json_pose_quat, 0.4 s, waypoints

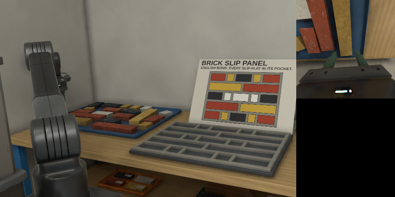R 589 537 77, 0 0 -100, -100 -4 0, 59. Base. Camera -540 -657 440, 83 51 -22, 51 -86 -6
{"arm": {"position": [0.589, 0.537, 0.077], "rotation": [0.002, -0.722, 0.692, 0.000], "gripper": 0.059}, "base": [0.000, 0.000, 0.000]}

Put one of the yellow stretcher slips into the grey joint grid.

{"arm": {"position": [0.592, 0.463, 0.098], "rotation": [0.001, -0.722, 0.692, 0.000]}}
